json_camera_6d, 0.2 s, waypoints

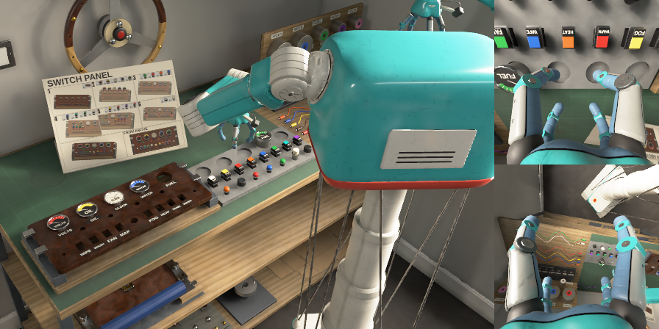R 498 -366 1544, -6 79 62, -99 1 -11, 126, tips 0 -73 123, 72 0 123, 0 72 123, -72 0 123. L -38 -87 1759, -6 78 62, -7 61 -79, 66, tips 0 40 123, 41 0 124, 0 -40 123, -39 0 123. Base. Camera 1111, 6 -78 -62
{"right": {"position": [0.498, -0.366, 1.544], "rotation": [0.094, 0.619, -0.780, -0.994, 0.013, -0.109], "gripper": 0.126, "thumb": [0.000, -0.073, 0.123], "index": [0.072, 0.000, 0.123], "middle": [0.000, 0.072, 0.123], "ring": [-0.072, 0.000, 0.123]}, "left": {"position": [-0.038, -0.087, 1.759], "rotation": [0.996, 0.092, -0.022, -0.074, 0.613, -0.787], "gripper": 0.066, "thumb": [0.000, 0.040, 0.123], "index": [0.041, 0.000, 0.124], "middle": [0.000, -0.040, 0.123], "ring": [-0.039, 0.000, 0.123]}, "base": [0.000, 0.000, 0.000]}

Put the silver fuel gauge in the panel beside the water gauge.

{"right": {"position": [0.498, -0.366, 1.544], "rotation": [0.094, 0.619, -0.780, -0.994, 0.013, -0.110], "gripper": 0.126, "thumb": [0.000, -0.073, 0.123], "index": [0.072, 0.000, 0.123], "middle": [0.000, 0.072, 0.123], "ring": [-0.072, 0.000, 0.123]}, "left": {"position": [-0.001, -0.103, 1.788], "rotation": [0.996, 0.089, -0.024, -0.074, 0.617, -0.784], "gripper": 0.066, "thumb": [0.000, 0.040, 0.123], "index": [0.041, 0.000, 0.124], "middle": [0.000, -0.040, 0.124], "ring": [-0.040, 0.000, 0.123]}, "base": [0.000, 0.000, 0.001]}
